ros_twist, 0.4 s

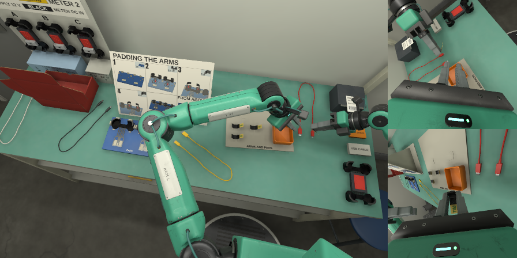R 600 -117 141, 0 68 -73, 8 -73 -68, 17. L 556 -13 211, -1 -66 -75, -75 50 -42, 15. Base. Camera 145 272 996, 38 9 -92, 20 -98 -1

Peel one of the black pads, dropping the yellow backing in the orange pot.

right_twist: {linear: {x: 0.006, y: -0.027, z: 0.008}, angular: {x: 0.06, y: 0.11, z: -0.12}}
right_gripper: {position: 0.016}
left_twist: {linear: {x: 0.008, y: -0.174, z: -0.044}, angular: {x: -0.13, y: -0.10, z: -0.10}}
left_gripper: {position: 0.015}
cmd_vel: {linear: {x: 0.000, y: 0.000}, angular: {z: 0.000}}
